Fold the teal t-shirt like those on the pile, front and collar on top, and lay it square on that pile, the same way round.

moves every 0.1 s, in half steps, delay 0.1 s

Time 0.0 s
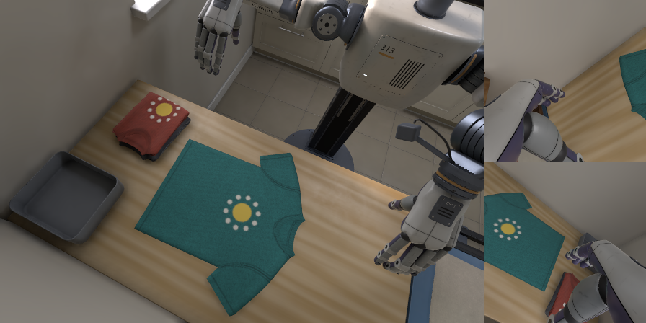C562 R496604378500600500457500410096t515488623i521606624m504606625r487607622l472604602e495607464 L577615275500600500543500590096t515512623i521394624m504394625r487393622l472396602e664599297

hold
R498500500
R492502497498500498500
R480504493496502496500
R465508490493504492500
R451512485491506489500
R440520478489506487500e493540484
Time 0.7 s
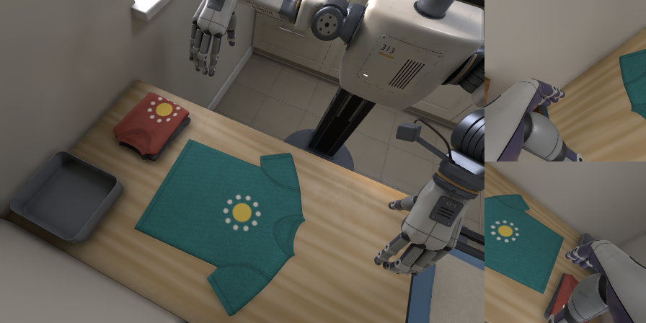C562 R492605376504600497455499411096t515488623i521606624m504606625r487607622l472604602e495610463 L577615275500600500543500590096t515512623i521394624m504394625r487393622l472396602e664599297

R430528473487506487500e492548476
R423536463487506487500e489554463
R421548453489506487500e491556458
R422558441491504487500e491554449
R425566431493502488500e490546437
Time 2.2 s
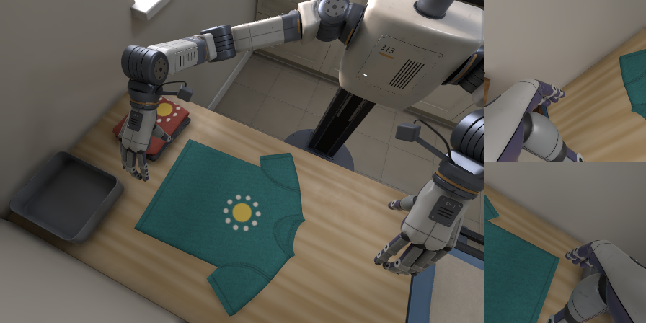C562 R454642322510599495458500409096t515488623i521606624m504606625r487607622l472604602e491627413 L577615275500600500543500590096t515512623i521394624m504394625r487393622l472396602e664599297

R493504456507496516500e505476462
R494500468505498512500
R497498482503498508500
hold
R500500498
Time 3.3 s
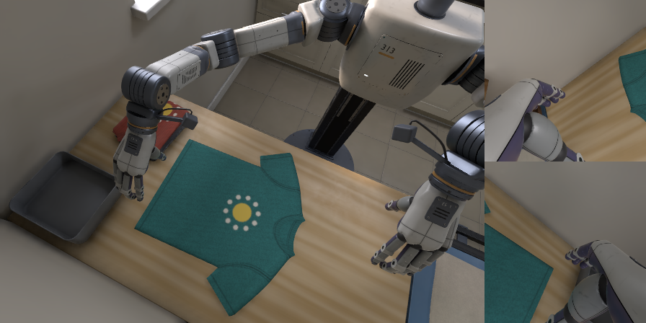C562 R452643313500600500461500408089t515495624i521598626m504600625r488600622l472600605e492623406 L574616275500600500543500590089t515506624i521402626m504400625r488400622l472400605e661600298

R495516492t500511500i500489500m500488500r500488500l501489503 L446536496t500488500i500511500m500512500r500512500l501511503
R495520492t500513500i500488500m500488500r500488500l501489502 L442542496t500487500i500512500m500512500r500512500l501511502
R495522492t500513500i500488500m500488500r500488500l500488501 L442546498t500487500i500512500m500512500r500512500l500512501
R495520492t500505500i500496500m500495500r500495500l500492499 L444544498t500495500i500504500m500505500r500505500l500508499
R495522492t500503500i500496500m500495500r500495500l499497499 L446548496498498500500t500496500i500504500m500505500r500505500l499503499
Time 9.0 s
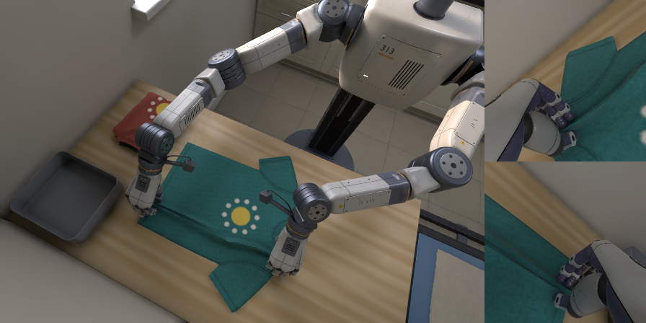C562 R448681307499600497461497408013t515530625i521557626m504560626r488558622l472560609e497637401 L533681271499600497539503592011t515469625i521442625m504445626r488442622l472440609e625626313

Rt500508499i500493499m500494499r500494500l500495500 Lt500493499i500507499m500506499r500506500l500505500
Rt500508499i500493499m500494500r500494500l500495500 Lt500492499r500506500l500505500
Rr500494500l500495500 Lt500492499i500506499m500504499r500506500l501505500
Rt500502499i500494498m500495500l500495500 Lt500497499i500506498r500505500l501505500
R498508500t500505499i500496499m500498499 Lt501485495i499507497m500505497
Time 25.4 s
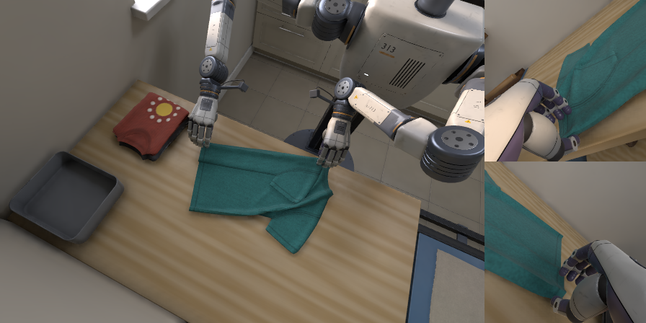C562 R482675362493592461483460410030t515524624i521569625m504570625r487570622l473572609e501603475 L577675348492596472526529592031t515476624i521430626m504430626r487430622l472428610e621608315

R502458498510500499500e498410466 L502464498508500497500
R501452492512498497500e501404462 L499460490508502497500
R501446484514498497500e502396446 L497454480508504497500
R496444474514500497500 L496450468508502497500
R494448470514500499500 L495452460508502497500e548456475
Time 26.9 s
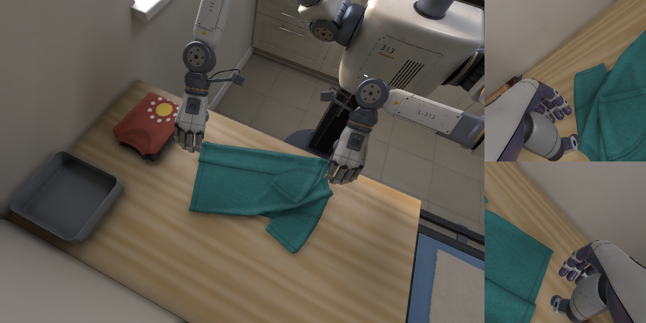C562 R479652343498599488484488402030t515524624i521569625m504570625r487570622l473572609e511553424 L570652323498600492533509594030t515476624i521431626m504430626r487430622l472428610e648589303

R496494444508498497500e514498433 L478494441506502500500e521518489
R496494446508500497500e507506447 L478496441504502498500e516508493
R495498452508500499500e498514464 L481498449504502498500e510506495
R495498462e492516476 L483498459502502500500e508504497
R496498472502500500500e491514485 L488498471
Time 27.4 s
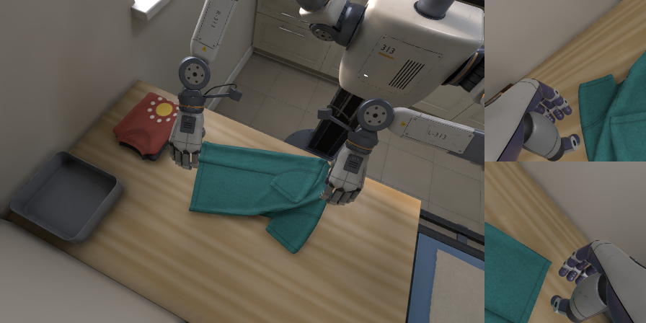C562 R478651330499600496485496401030t515524624i521569625m504570625r487570622l473572609e512554411 L565651309499600496535504594030t515476624i521431626m504430626r487430622l472428610e651592302

R499498484502500500500e495508492 L495498482
R500500494e498504496 L497500492500500500500
Re498502500
hold
L500500502
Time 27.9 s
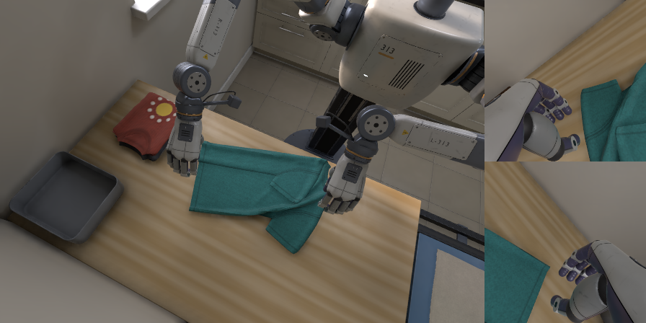C562 R477651327499600497485497401030t515524624i521569625m504570625r487570622l473572609e511555410 L564650305499600497535504593030t515476624i521431626m504430626r487430622l472428610e651592301

hold
hold
hold
Re487510515
Re480516523
R500500500e478518526
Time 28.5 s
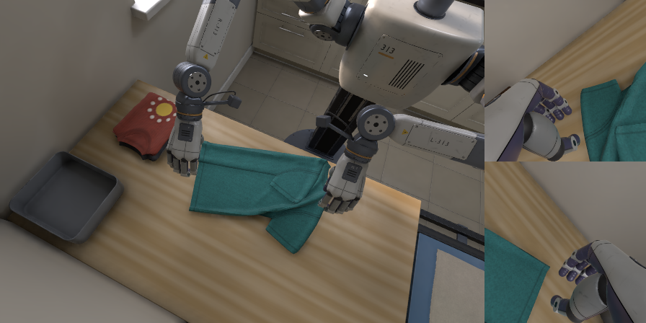C562 R478651327499600497485497401030t515524624i521569625m504570625r487570622l473572609e509557413 L564650305499600496535504593030t515476624i521431626m504430626r487430622l472428610e651592301

Re480518523
Re480518523
Re479520521
Re479522521
Re480526523
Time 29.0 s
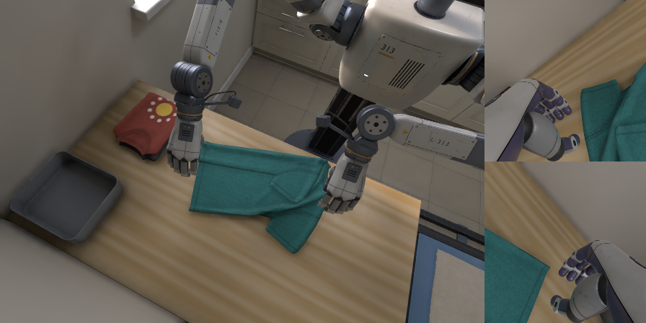C562 R478651327499600497485497401030t515524624i521569625m504570625r487570622l473572609e505561417 L564650305499600496535504593030t515476624i521431626m504430626r487430622l472428610e651592301

Re480528523
Re478530526
Re478532526
hold
hold
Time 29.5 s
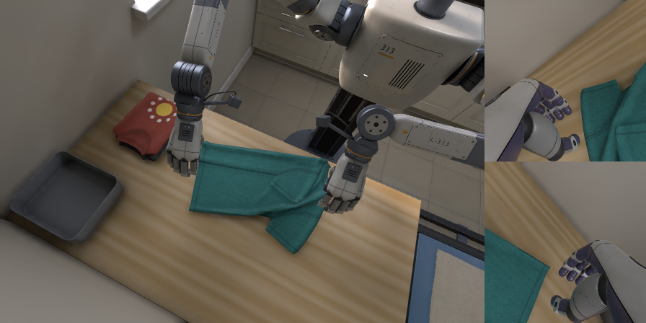C562 R478651327499600497484497401030t515525624i521569625m504570625r487570622l473572609e499569424 L564650306499600496535504593030t515476624i521431626m504430626r487430622l472428610e651592301

hold
Ri500499500m500499500r500498500l500499500 L500500498t500498500i500502500m500502500r500502500l500501500
R500502494t500503500l500498500 L495502492t500496499i500503499l500502500
R499504486t501512498i500494499m500497500r500498500 L489504485t501490498i500506499m500503499
R498508476t500504500i500498500m500499500e504498470 L482508473t500496499i500502499m500501499
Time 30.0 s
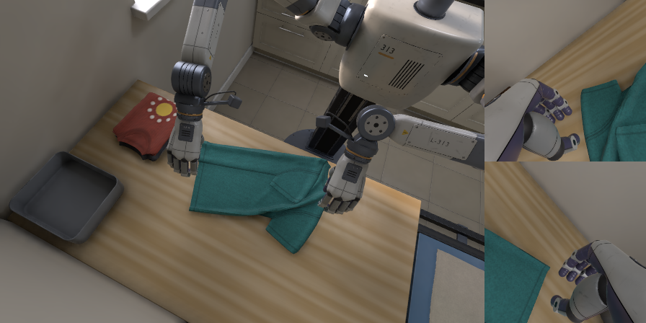C562 R478651326499600497485497401028t515526624i521568625m504569625r487568622l473571609e499569423 L563651305499600496535504594026t515474624i521433625m504432625r487432622l472429610e651592301

R498512470t501512497i500493498m500496499l500499500e509494457 L475512462500498500500t500493498i500504499m500502499
R498518464500502500500t499495501i500502500m500499500e509498451 L471518456500496500500t499504501i500498500m500500501
R497522462e505506452 L469522454i500498501m500500501
R498526464500502500500 L469526456500498500500
R498530466500502500500i500501501 L471528460500496502500
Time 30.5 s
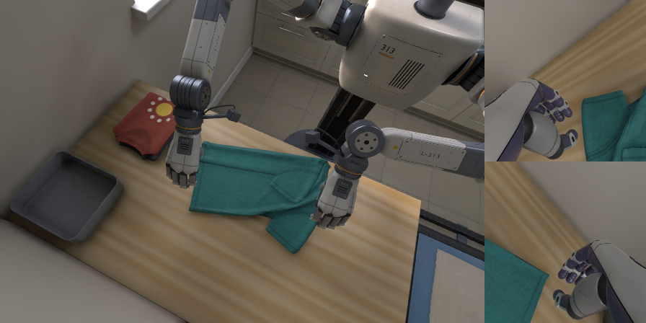C562 R477654319499600497484497401021t515530624i521566624m504566625r487568622l473569609e501569414 L557654296499600497534504594022t515471624i521435625m504433625r487432622l472430610e647595302

R498532468500502500500 L474532464500496502500
R498532472500502500500 L476534466
R498534474500502500500 L476536470500498500500
R499538478500502500500 L478536473
R501542480 L480540477
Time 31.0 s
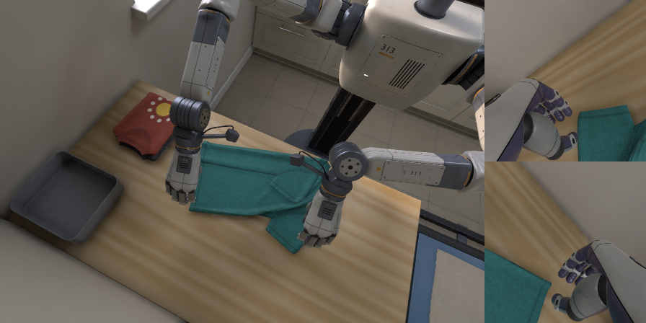C562 R477663310499600498482498402024t515527624i521567625m504567625r487568622l473569609e501575402 L550663286499600497531503595024t515473624i521433625m504433626r487432622l472430610e640603304

R501546482 L483546481
R501546486 L485546485e480522507
R499544490 L487544489
R499534492 L491534493
R500526496 L496526496
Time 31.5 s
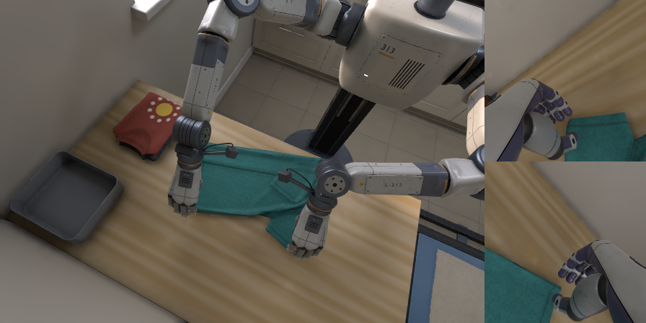C562 R477675307500600498482498402024t515527624i521567625m504567625r487568622l473569609e500582397 L546674281499600497531503595024t515473624i521433625m504433626r487432622l472430610e636609305

R502518498 L498518498
R502516500 L500516498
R500516500 L500516500
R500516500 L500516500
R500514500 L500514500
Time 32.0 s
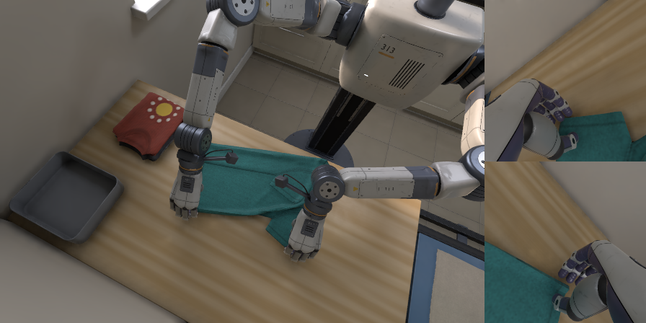C562 R477679306499600498482497402024t515527624i521567625m504567625r487568622l473569609e500585395 L545679281499600497531503595024t515473624i521433625m504433626r487432622l472430610e635612306

R500514500 L500514500
hold
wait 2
Lt500501501
Rt501499500
Rt501504500i500495500m500496500r500495500l500495500 Lt500496500i500505500m500506500r500506500l500505500
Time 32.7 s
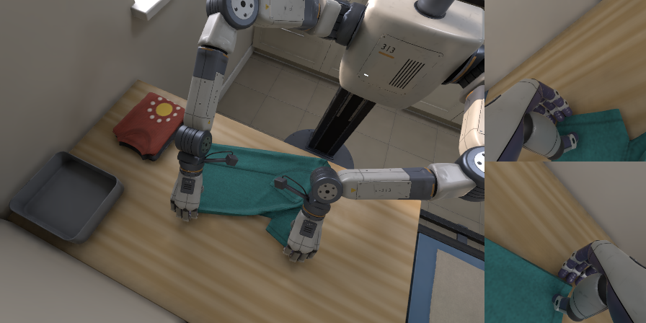C562 R477681306499600497482497402024t514527624i521567625m504567625r487568622l473569609e500586395 L545681281499600497531503595024t515472624i521433625m504433626r487432622l472430610e635613306

L500504500t500495500
Ri500494500m500495500r500495500l500495500 Lt500495500i500505500r500506500l500506500
Rt500504500i500494500m500495500r500495500l500494500 Lt500495500i500505500m500506500r500506500l500506499
Rt500504500i500494500m500495500r500495500l500494500 Lt500495500i500505500m500505500r500506500l500506500
Rt500504500i500494500m500495500r500495500l500494500 Lt500495500i500506500m500506500r500506500l500506500
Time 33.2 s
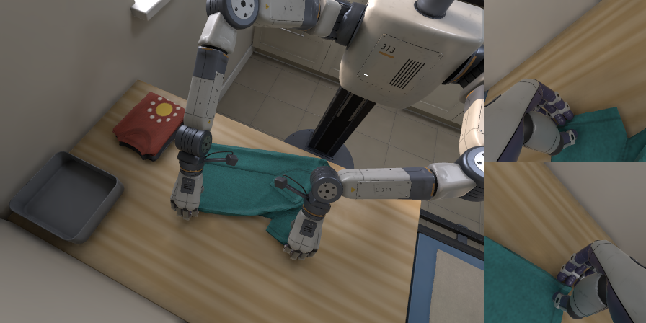C562 R477681306499600497482497402013t515531624i521558626m504560625r487560622l472561610e500586395 L546681281499600497531503595010t515467625i521441626m504442626r487441622l472439609e635613306

Rt500505500i500494500m500495500r500494500l500494500 Lt500495500i500506500m500506500r500506500l500505500
Rt500505500i500494500m500495500r500494500l500494500 Lt501494500i500506500m500506500r500506500l500506500
Rt500506500i500493499m500495500r500494500l500494500 Lt501494500i500506500m500506500r500506500l500506500
Rt500506500i500493498m500495500r500494500l500494500 Lt501493500i500506499m500506500r500506499l501506500
Rt500507500m500495500r500494500l500495500 Lt500492499i500506498m500505499l501505500
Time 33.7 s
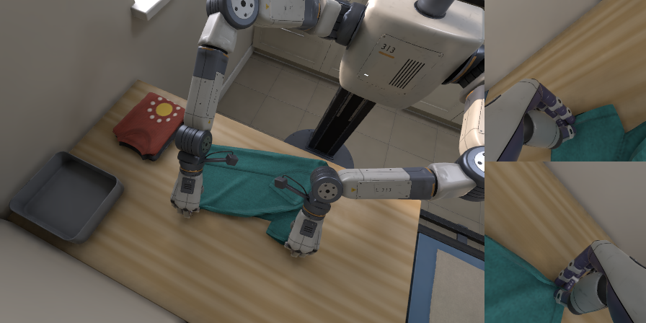C562 R477681306499600497482497402002t515535625i521551626m504553626r487552622l472553610e500586395 L546681281499600497531503595000t515462625i521447626m504449626r487449622l472447610e635613306

Rt500503499m500494500 Lm500504499
R498508500t501510497m500498499 Lt502484495i499509497m501504498
Rt502522492i499490496m500495497 Lt503473488i498515494m501507496
Rt504533486i498485493m501493495 Lt505465482i497520491m501510494
Rt504536483i497482491m501491495
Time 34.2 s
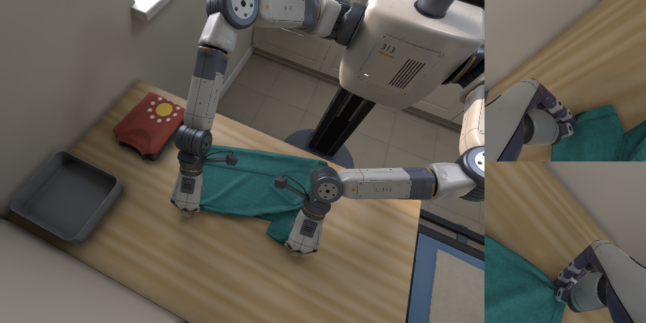C562 R477681306499600497482497402000t515538625i522550625m504550625r487547622l472549610e500586395 L546681281499600497531503595000t514459625i521449626m504451626r487453621l473451610e635613306

Rt504534484i497482492
Lt506471486m502506497
Lt505476487
Ri497481491 Lt505481490
Lm501507496
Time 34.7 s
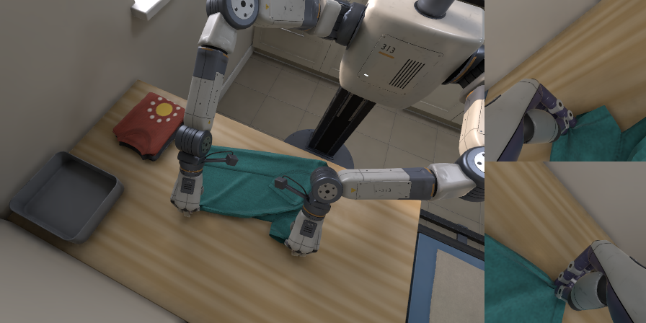C562 R477681306499600497482497402000t515539625i521550625m504549625r487547622l472549610e500586395 L546681281499600497531503595000t514445620i523453625m504454625r487453621l473451610e635613306

hold
R498504502t504534484 L498498500
R500502502 L498492500
R500496502498500500500 L500484504498498500500
R500492504 L500478506
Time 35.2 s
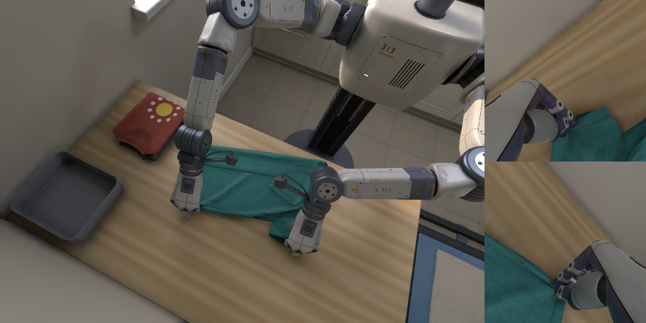C562 R477681306499600497482497402000t515540625i523550626m504550625r487547622l472549610e500585395 L546680281499600497530504595000t513445620i522453625m503454624r487453621l473451610e635612306

R500488506496500500500e504484506 L501472508498500500500
R500484506496500500500e502488502 L503470510498500500500e504476498
R500482506496500500500 L503470514496500502500
R501484508496500500500 L503470514496500502500
R503486510496500500500 L501472516496500500500t505482490
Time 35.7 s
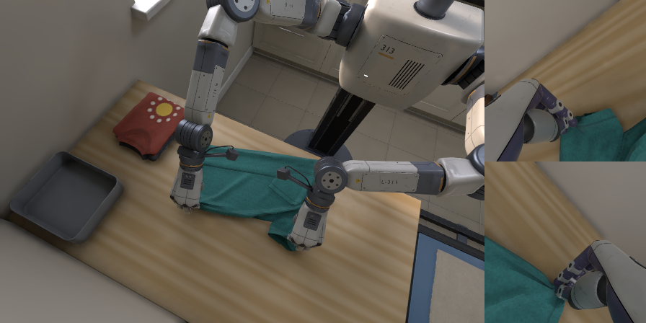C562 R477677308499600494482494402000t515540625i523550626m504550625r487547622l472549610e500583397 L546673284498600494530506595000t513445620i522453625m503454624r487453621l473451610e636608305

R503488510496500502500 L503470516496500500500
R503488510496500500500 L501474516496500500500
R501490508496500500500 L503478516496500502500t502512504i499497501m501495501r500497500l500496500
R500492506 L501482514
R500494504498500500500 L501486508498500500500
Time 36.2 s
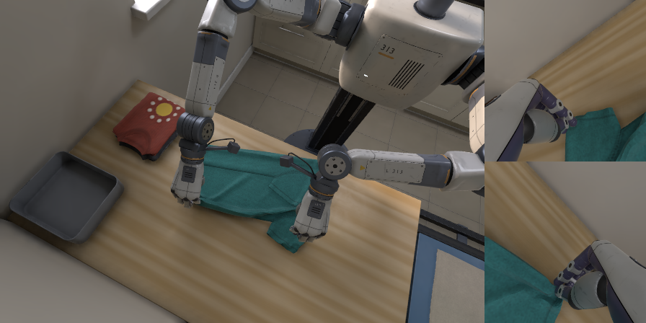C562 R477674310498600490482490402000t515540625i523550626m504550625r487547622l472549610e499580401 L546666288496599490530510595000t514446620i522450626m503452624r487451621l473448610e637604305

L500494504t502500500i498505497m501500499
R500500502 L500500502t501502500i499504498m501500500
Lt500506502i500501500m500499501
Lt499508501m500499501
Lt499508501i501500500
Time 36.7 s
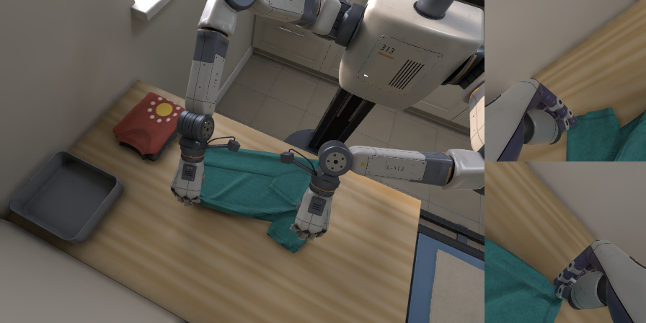C562 R477674310498599490482490402000t515540625i523550626m504550625r487547622l472549610e499579402 L546665289497599490530510595000t514446620i523451625m504452624r487450621l473447610e637604305

Lt498509501i501499500m500498501
Li502498501m499497502r500499500
L500504498t497514503i502492503m498491503r500494501l499495500
L500506498502500500500t497525503i502481504m498481504r500489501l499486501
L500512496504500500500t497531503i503476505m499472505r500479501l500484500
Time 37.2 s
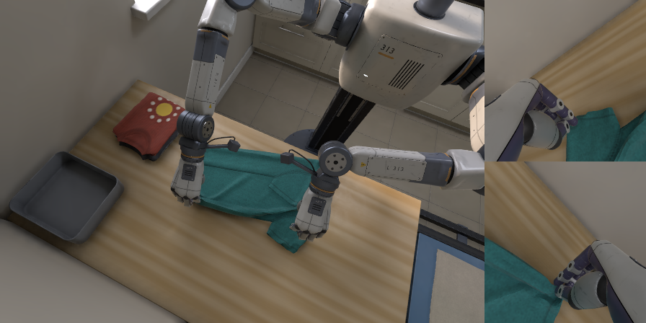C562 R477674310498599490482490402000t515540625i523550626m504550625r487547622l472549610e499579402 L547666288497599490530510595000t513453619i525447626m502448626r487444622l472442610e637604305

L500514494506500498500t497529502i501478503m499483501l501484500
L499520492506500498500t500514500i500490500m501489499r501489499l500490499
L499522492506500498500t501506501i499493500m501497498r500495499l500493499e500508500
L499524492506500498500i499493499e500510500
L500522494t502500502i498495499m501499499e496506502
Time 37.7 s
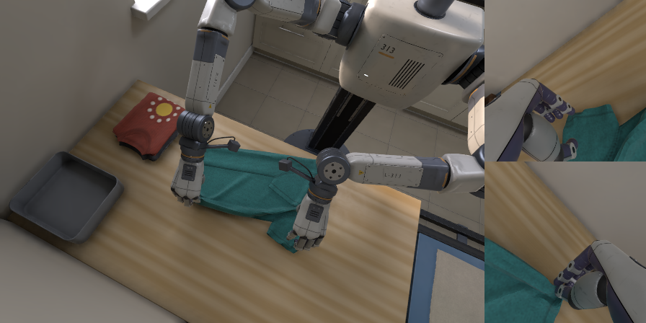C562 R477673310498599490482490402000t515540625i523550626m504550625r487547622l472549610e499579402 L547671287499600496530504595038t512481622i524431629m503427626r487427621l472425609e637606305

Re506498498 L498524496502500500500i498499497
L498522496i499496497
L498518496t501499501i499498497
L502522500i500496499
L500516500
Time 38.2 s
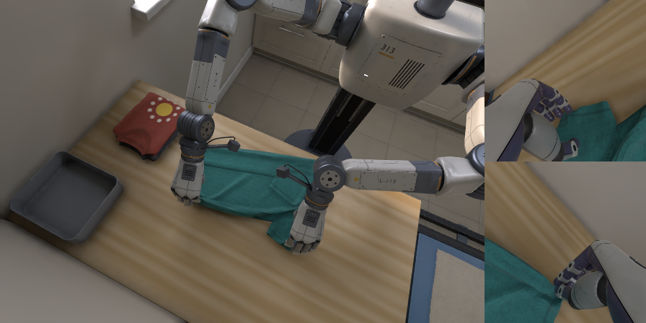C562 R478674310498599490482490402000t515540625i523550626m504550625r487547622l472549610e500579401 L546676286499600497530504595039t514481624i522428626m503426626r487426621l472424609e636609305

L500512500t501499501i499499499
L500510498
L500510500
L500512500
L500512500
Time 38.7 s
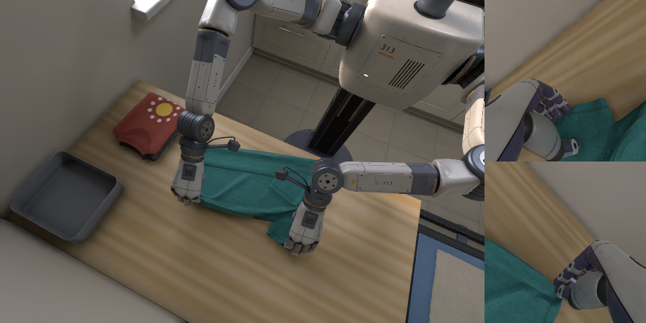C562 R478674310498599490482490402000t515540625i523550626m504550625r487547622l472549610e500579401 L546679286499600497530504595038t515480625i521427625m503426626r487426621l472424609e636611305

L500514500
L500512500
L500508500
hold
L500506500
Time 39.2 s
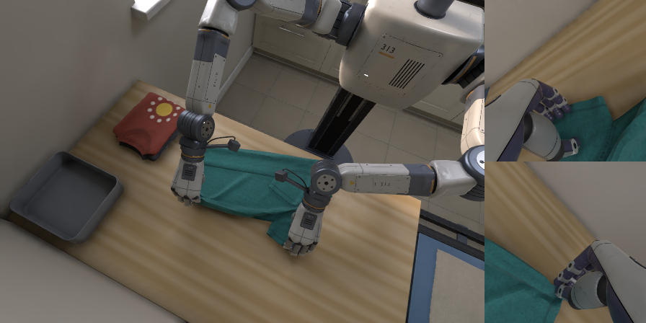C562 R478673310498599490482490402000t515540625i523550626m504550625r487547622l472549610e500579401 L546681286499600497530503595038t514479625i521427625m503426626r487426621l472424609e635612306

hold
Lt501501500
Lt501495500i500505500m501506500r500505500l500506500
hold
Li500505500m500506500r500505500
Lt501495500i500505500m500506500r500505500l500505500
Lt500495500i500505500m500506500r500505500l500505500
Lt500495500i500505500m500506500r500505500l500505500
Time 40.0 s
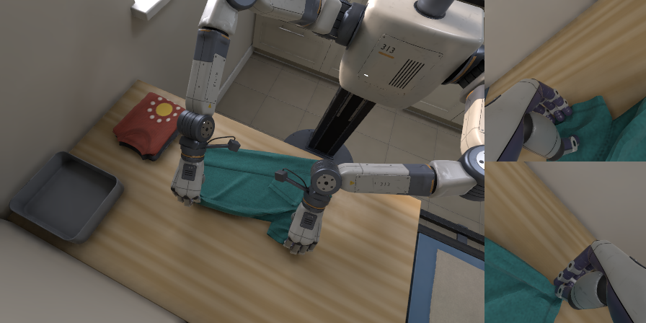C562 R478673310498599490482490402000t515540625i523550626m504550625r487547622l472549610e500579401 L546681286499600497530503595027t515476625i521433626m504434626r487433622l472431609e635612306

Lt500494500i500506500m500506500r500505500l500505500
Lt501494500i500506500m500506500r500505500l500505500
Lt501494500i500506500m500506500r500505500l500505500
Lt501493499i500506499m500506499r500505500l501505500
Lt500493499i500506499m500506499r500505500l501505500
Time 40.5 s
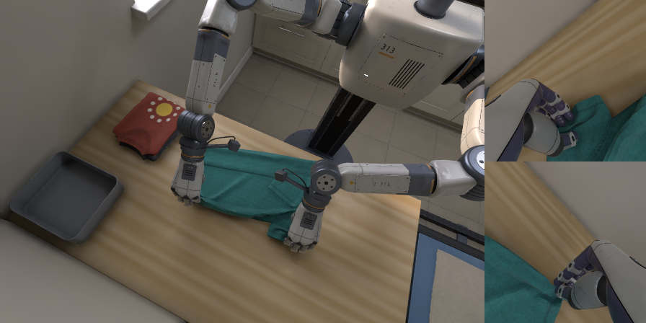C562 R478673310498599490482490402000t515540625i523550626m504550625r487547622l472549610e500579401 L546681286499600497530503595012t515469625i521442626m504443626r487441622l472439609e635612306

Lt500493500i500505500m500506500r500505500l500505500
Li500504500m500505500r500505500l500505500
Lt500494500i500505500m500506500r500505500l500505500
Lt500492499i500506499r500505500l500505500
Lt500494499i500506499r500506500l500505500
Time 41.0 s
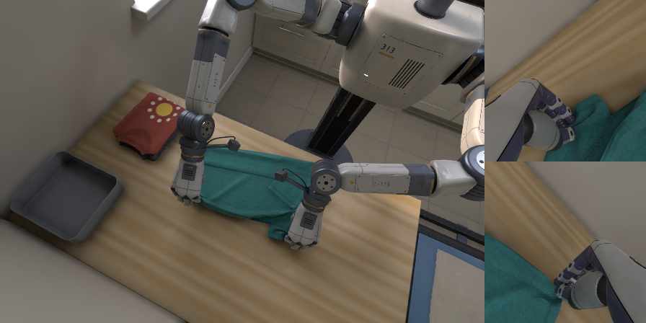C562 R478673310498599490482490402000t515540625i523550626m504550625r487547622l472549610e500579401 L546681286499600497530504595001t515465625i521447626m504449626r487447622l472446609e635612306

Lt501490497i500504498m500504498
Lt502482494i499508497m501506497
Lt503474491i498511496m501508496
Lt503473490i498511495m501508496
hold
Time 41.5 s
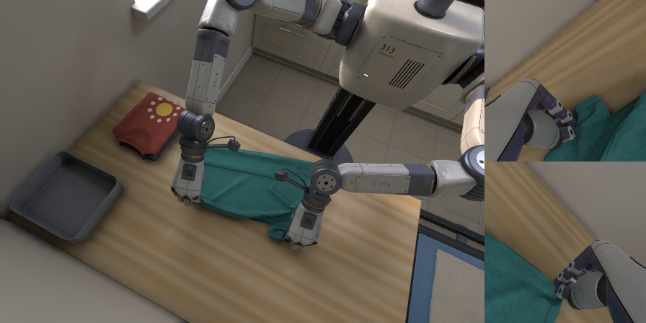C562 R478673310498599490482490402000t515540625i523550626m504550625r487547622l472549610e500579401 L546681286499600497530504595000t514464626i520450626m504451626r487453622l472451609e635612306

hold
hold
L502502502
R500500500 L502496504498500500500
R500498500498500500500 L505486508
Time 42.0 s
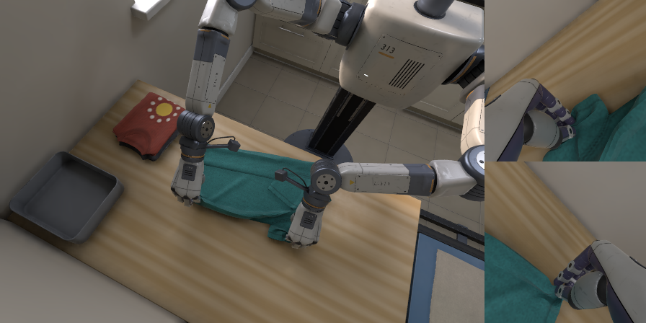C562 R478674310498599490482490402000t515540625i523550626m504550625r487547622l472549610e500579401 L546680286499600496531504595000t514463625i519448626m503451627r487453622l472451609e635612305

R500496502 L505474512
R500492504 L505466516496500502500
R498492506498500502500 L503464518
R498492506496500502500 L503464520496500500500
R501492508496500500500 L505466522496500500500
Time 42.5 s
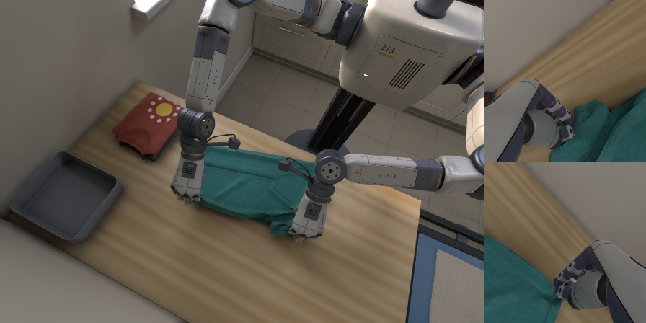C562 R477672311497599488482487402000t515540625i523550626m504550625r487547622l472549610e499577403 L547673290498600493530507595000t514463625i519448626m503451627r487453622l472451609e637607305

R501488510496500500500 L506466524494500502500
R501486514494500500500 L506466524492500503500
R503484516494500500500 L506466526492500503500e496470504
R503484518494500500500 L504468528492500503500e498472504
R501482516494500502500 L506468528494500500500
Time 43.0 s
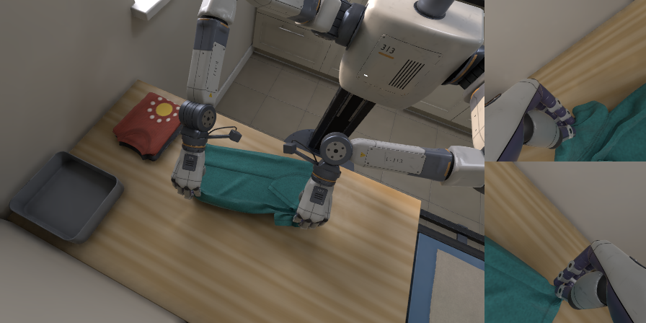C562 R478668314497599483482483403000t515540625i523550626m504550625r487547622l472549610e498576409 L549664296495599487530514594000t514463625i519448626m503451627r487453622l472451609e638601305

R501482516494500502500 L506470528494500500500
R503484518492500501500 L506470528492500503500
R503482518490500501500 L506470530490500503500
R503484520490500501500 L506468530490500503500
R503482520490500501500 L506470528492500503500
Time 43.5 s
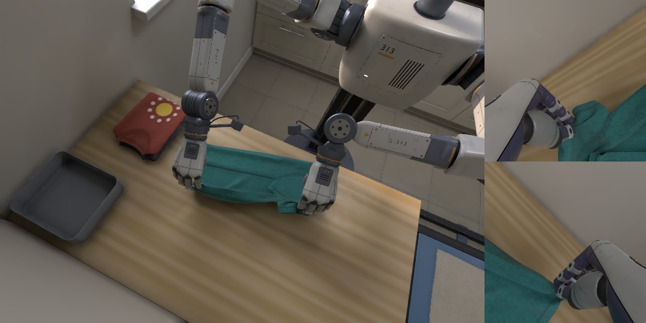C562 R478664319495597476482475405000t515540625i523550626m504550625r487547622l472549610e497574418 L550656303493598480530521593000t514463625i519448626m503451627r487453622l472451609e637596306

R503484518492500501500 L506474526492500503500
R501486516492500503500 L506480524492500503500
R501490512494500502500 L503484520
R501492510496500500500 L503488512496500500500e494484506
L500494506
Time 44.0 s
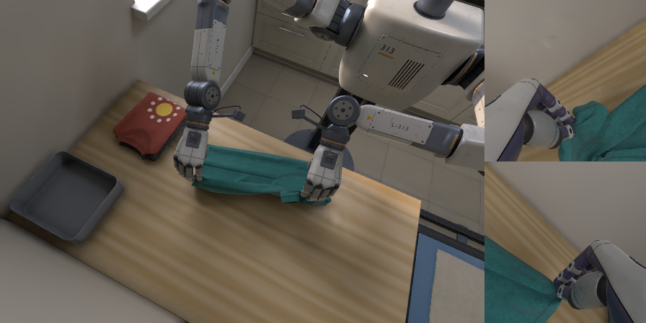C562 R479660322494595470483469406000t515540625i523550626m504550625r487547622l472549610e496574425 L551651308491596474529527592000t514463625i519448626m503451627r487453622l472451609e636593307

hold
hold
hold
hold
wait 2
R500504500496500500500 L502506500498500500500
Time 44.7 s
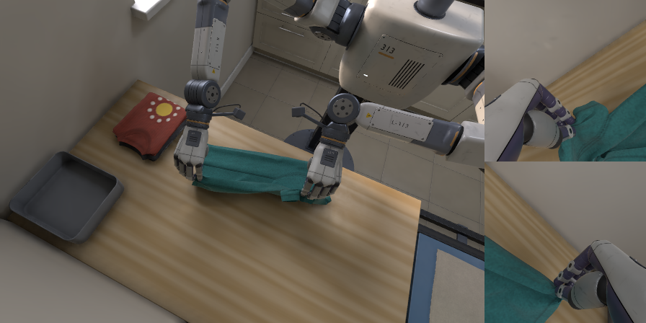C562 R479660322495595470482469406000t515540625i523550626m504550625r487547622l472549610e496575425 L551650309492596474530527591000t514463625i519448626m503451627r487453622l472451609e636592308

R500510500494500502500 L502512502496500502500
R500520502492500503500 L500520504492500503500
R502526504488500503500 L498526504490500503500
R502528506486500501500 L498530506488500505500
R501528508484500501500 L501532510486500505500
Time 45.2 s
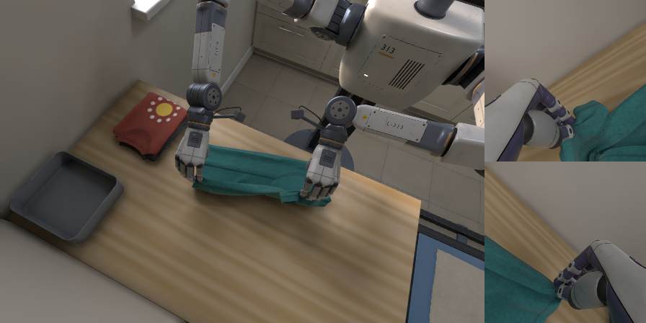C562 R479664322493593463483463409000t515540625i523550626m504550625r487547622l472549610e493583430 L551655309490594469529533590000t514462625i519448626m503451627r487453622l472451609e634595308

R501524510484500503500 L501530516486500503500e480530505
R501522512484500503500 L503530522486500503500e482544503
R503516514484500503500 L504526526488500505500e484552503
R503516518486500503500 L506526530488500505500e486556503
R503514518486500503500 L506524532488500503500e484556505
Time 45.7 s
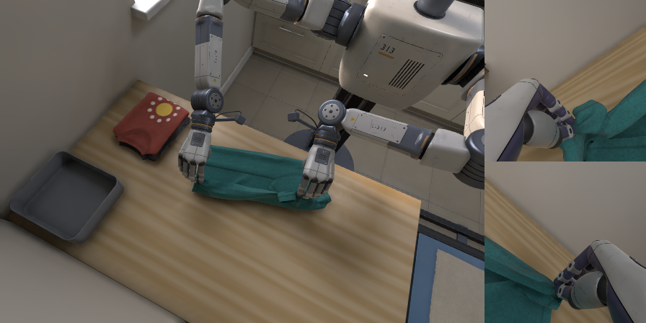C562 R480669325491587451484450415000t515540625i523550626m504550625r487547622l472549610e490597439 L552662313486590458528544585000t514462625i519448626m503451627r487453622l472451609e629606309

R501514518486500501500e499526520 L506524532488500503500e485556509
R501516518488500501500e500534528 L504526530490500503500e485558511
R503514516488500501500e502532526 L504526528490500505500e491558511
R501516518490500501500 L504526528490500505500e491558513
R505512516490500503500 L504526530490500503500e489552515
